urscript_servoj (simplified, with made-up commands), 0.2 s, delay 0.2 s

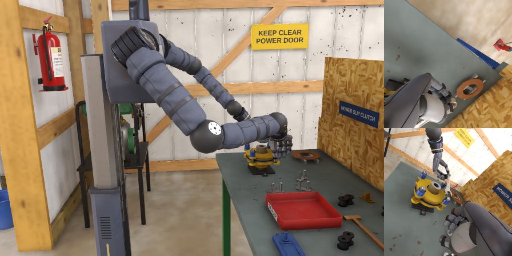R joints 39 19 -54 79 69 -48 -38, 546 25 125, 7 20 -98, 33 92 21, 18, tips 15 30 125, 21 63 125, 4 63 126, -12 64 122, -27 66 109. L joints 58 63 -102 91 5 -20 -95, 591 366 123, 98 -18 -13, 13 -1 99, 0, tips 16 -40 123, 20 -51 124, 4 -55 126, -13 -53 122, -28 -69 109. Torso joints 926. Base. Camera 279 -1216 553, -4 97 -24, 100 4 -3
right: servoj([0.6757, 0.3352, -0.9499, 1.3720, 1.1967, -0.8370, -0.6581])
right: rq_move(208)
right: set_thumb([0.015, 0.030, 0.125])
right: set_index([0.021, 0.063, 0.125])
right: set_middle([0.004, 0.063, 0.126])
right: set_ring([-0.012, 0.064, 0.122])
right: set_little([-0.027, 0.066, 0.109])
left: servoj([1.0140, 1.0939, -1.7816, 1.5831, 0.0834, -0.3466, -1.6668])
left: rq_move(255)
left: set_thumb([0.016, -0.040, 0.123])
left: set_index([0.020, -0.051, 0.124])
left: set_middle([0.004, -0.055, 0.126])
left: set_ring([-0.013, -0.053, 0.122])
left: set_little([-0.028, -0.069, 0.109])
set_torso([0.926])
set_base([0.000, 0.000, 0.0000])

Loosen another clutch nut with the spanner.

right: servoj([0.6743, 0.3369, -0.9509, 1.3789, 1.1913, -0.8369, -0.6518])
right: rq_move(209)
right: set_ring([-0.012, 0.063, 0.122])
left: servoj([1.0020, 1.1270, -1.7656, 1.6225, 0.0754, -0.3664, -1.6461])
left: set_thumb([0.019, -0.066, 0.111])
left: set_index([0.020, -0.040, 0.119])
left: set_middle([0.005, -0.045, 0.121])
left: set_ring([-0.012, -0.046, 0.120])
set_base([0.000, 0.000, 0.0005])
